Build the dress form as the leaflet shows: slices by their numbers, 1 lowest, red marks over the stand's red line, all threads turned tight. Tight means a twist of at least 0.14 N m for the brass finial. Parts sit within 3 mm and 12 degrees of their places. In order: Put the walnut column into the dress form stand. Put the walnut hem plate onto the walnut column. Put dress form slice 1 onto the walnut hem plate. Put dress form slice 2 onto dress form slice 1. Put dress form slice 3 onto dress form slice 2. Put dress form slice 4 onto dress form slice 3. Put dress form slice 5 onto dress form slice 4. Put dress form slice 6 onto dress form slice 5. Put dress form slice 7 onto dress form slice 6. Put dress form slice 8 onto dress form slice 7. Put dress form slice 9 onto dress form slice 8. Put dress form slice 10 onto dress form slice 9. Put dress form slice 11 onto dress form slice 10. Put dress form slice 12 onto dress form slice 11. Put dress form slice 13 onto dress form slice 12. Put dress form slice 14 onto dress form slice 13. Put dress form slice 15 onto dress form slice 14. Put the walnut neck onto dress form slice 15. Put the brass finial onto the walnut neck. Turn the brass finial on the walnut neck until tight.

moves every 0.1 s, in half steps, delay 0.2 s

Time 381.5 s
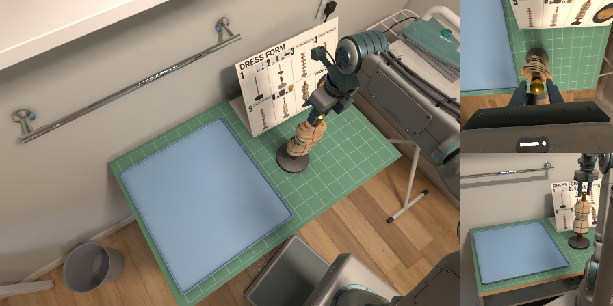C567 R562647337500600500584500555039e588578255

R500500500500434500500
R502500501500404500500
R500500500500390500500e519504507
R498498499500386500500
R500498500500386500500
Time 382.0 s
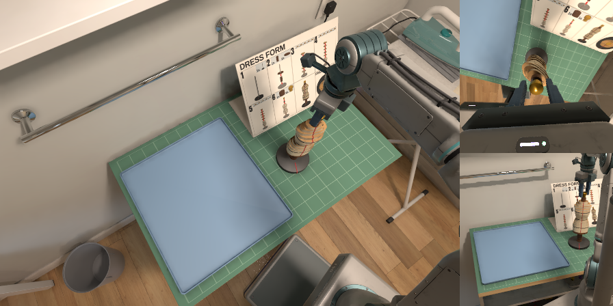C567 R562648338500600500550500587039e590578255

R502500501503386499500
R500500500502386501500e521504506
R501500498500388500500
R502500501500388500500
R500500500503386499500e522506509
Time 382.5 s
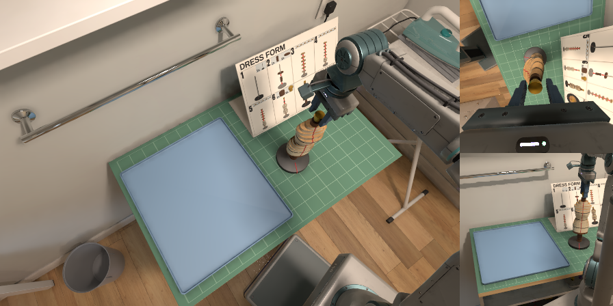C567 R562647337500600500449500586039e595579257

R498500499503386499500
R500500500500388500500
R500500500500388500500
R500500500502386501500e528510512
R501498498503386499500
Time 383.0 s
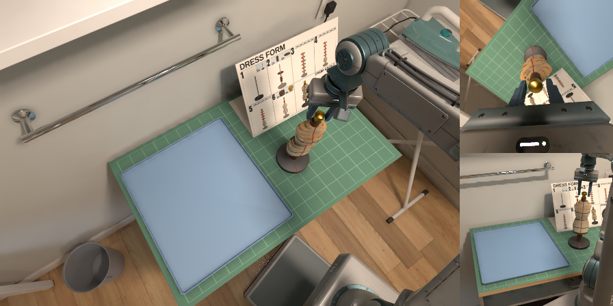C567 R562647337500600500400500499039e600581259

R503498499501386498500
R500500500501386498500e530518517
R500500500502388501500
R502500501502388501500
R500500500503386499500e530520521
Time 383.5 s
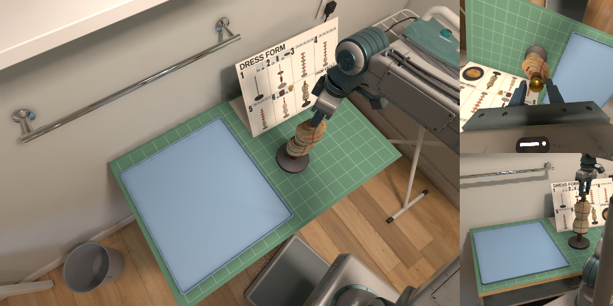C567 R562647337500600500452500412039e607584263

R498500499501386498500
R500500500500388500500
R500500500502388501500e530528524
R500500500502386501500
R503500499503386499500
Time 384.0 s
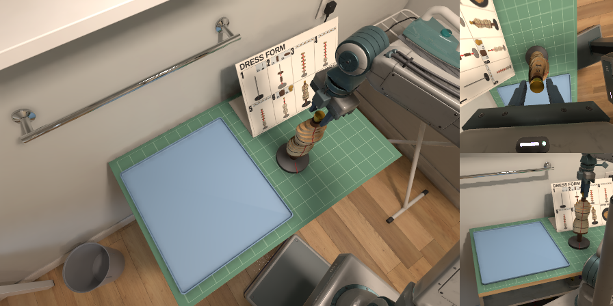C567 R562647337500600499552500415039e615590268

R500500500503388499500e526534524
R501500498502388501500
R502500501500390500500
R500500500501406498500
R498500499500426500500
